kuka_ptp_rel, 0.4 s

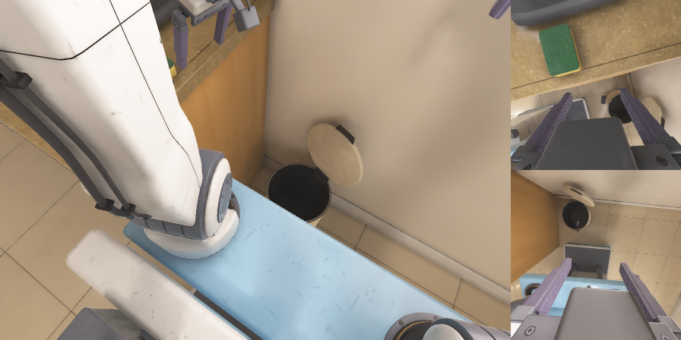R joints -21 0 85 0 95 21, 578 -68 1170, 0 0 -100, 0 -100 0, 80. L joints 21 -8 132 -22 49 73, 522 353 985, 4 32 -95, 99 -17 -2, 80. Torso joints 622. Camera 213 34 1343, 38 25 -89, 54 -84 0

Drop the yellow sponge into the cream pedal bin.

L: PTP_REL {A1 12.72, A2 -2.09, A3 -2.65, A4 2.09, A5 1.43, A6 -8.76}
